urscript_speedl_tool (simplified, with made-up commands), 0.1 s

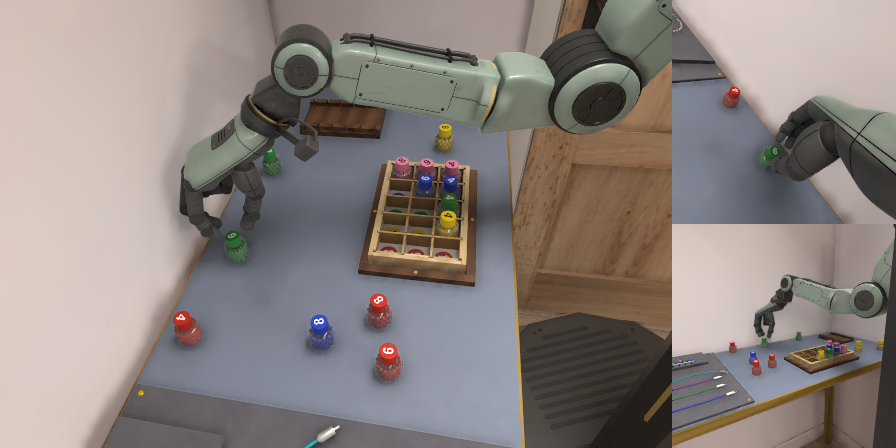R -195 506 517, -7 100 -1, -98 -7 -18, 26, tips 19 33 149, 31 79 150, 8 78 150, -13 48 80. Base. Camera 574, -6 71 70, 100 8 0

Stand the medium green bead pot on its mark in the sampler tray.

speedl(in_tool([0.012, -0.004, 0.042, 0.00, 0.00, 0.00]), a=5)
rq_move(197)
set_thumb([0.000, 0.000, 0.000])
set_index([0.000, 0.000, 0.000])
set_middle([0.000, 0.000, 0.000])
set_ring([0.000, 0.000, 0.000])
set_base([0.000, 0.000, 0.00])
